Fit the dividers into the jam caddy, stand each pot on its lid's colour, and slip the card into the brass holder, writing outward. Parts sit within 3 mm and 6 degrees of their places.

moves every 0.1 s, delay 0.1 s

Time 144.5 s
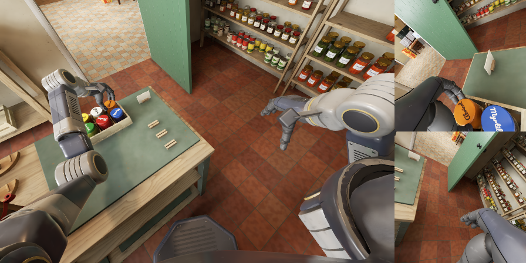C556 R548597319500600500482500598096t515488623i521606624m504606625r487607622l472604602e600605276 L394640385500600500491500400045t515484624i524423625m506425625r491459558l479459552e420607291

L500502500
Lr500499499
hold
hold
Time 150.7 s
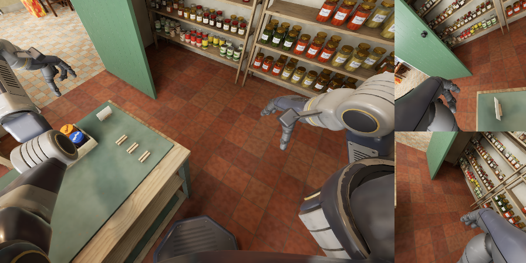C556 R554597317500600500482500598096t515488623i521606624m504606625r487607622l472604602e605606274 L379604374500600500491500400069t514509624i516396624m505455587r490460566l478461559e412591294

Lt501503499i499499499m501501489
Lm500500496
Lt500498501i499501501
L501501499500501500500t499492502i499505501
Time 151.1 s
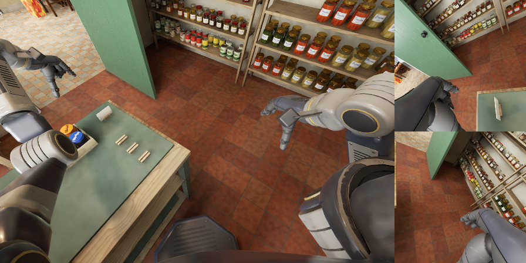C556 R554597317500600500482500598096t515488623i521606624m504606625r487607622l472604602e605606274 L379604374500600500491500400070t515513623i516398625m506456575r490460566l478461559e412591294

L503504500500503501500t500492502i500504501
L505508501501507502500t500492502i500505502m500500499r500500499
L508513503502510503500t500498500i500502500r499500500
L510518504502512504500t500500501i500503500
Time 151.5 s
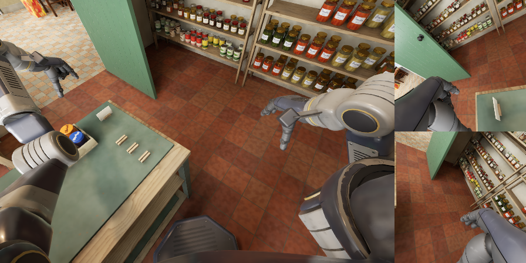C556 R554597317500600500482500598096t515488623i521606624m504606625r487607622l472604602e605606274 L381608375497600501482501402059t515504625i515404626m506456574r490460566l478461559e413593293

L512521504502515504500t500496501i500506501m501500498r500500498l501500498
L512522505502516505500t500490502i500509501m501500497r500500497
L512524505502516505500m500500497l501499497
L511527504502515505500m500500497r500500497
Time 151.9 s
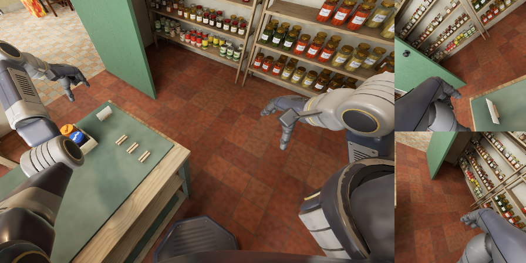C556 R554597317500600500482500598096t515488623i521606624m504606625r487607622l472604602e605606274 L385618378491599505459501409043t515496627i516418629m507456571r490460564l479461557e414596292

L511531503502515504500t500498500m500500497r500500497l501500498
L509533503501513503500i500496499m500500497r500500497l500500498
L506532502501509503500i500496499m500500497r500500497l500500498
L504527500501506502500m500500497r500499497l500500498
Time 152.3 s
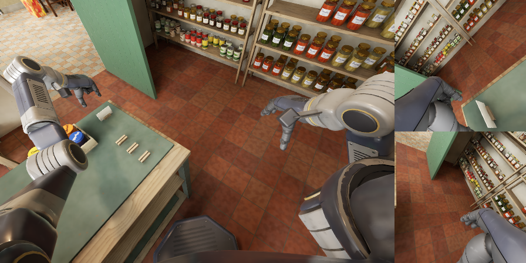C556 R554597317500600500482500598096t515488623i521606624m504606625r487607622l472604602e605606274 L389633379487599509443500418040t515494627i516420629m506456568r490460560l479460554e416599291

L502519499501503501500m500500497r500499497l500499498
L500510499m500500497l500499498
Lr500499498l500499498
L500500499500500500500m500499498
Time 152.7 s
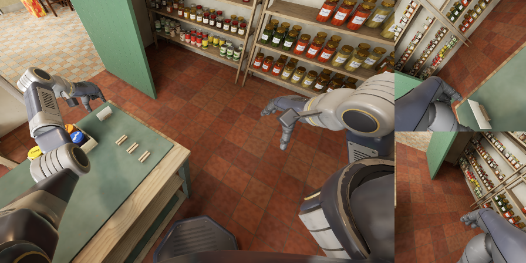C556 R554597317500600500482500598096t515488623i521606624m504606625r487607622l472604602e605606274 L389638380486598510440500420040t515493627i516420629m506456564r490459558l478459552e416600290

Lr500499499l500499499
Lr500499499
Lr500498499
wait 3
L501504499500499500500t500502500i499493499
L501509499t500504500i499491499
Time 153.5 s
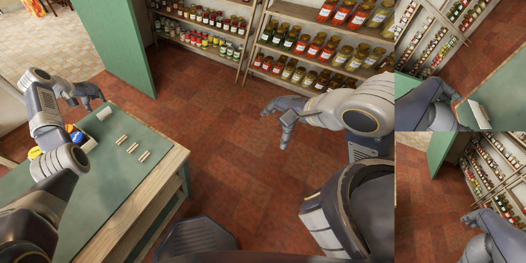C556 R554597317500600500482500598096t515488623i521606624m504606625r487607622l472604602e605606274 L389638380486598510441500420041t515494627i516420629m506455563r490457556l478458551e416601290

L501515499500498500500t500505500i499490499
L500517500t500504499
L500515499t500503500i500494499m500500501r499500501
L500511499l501501501
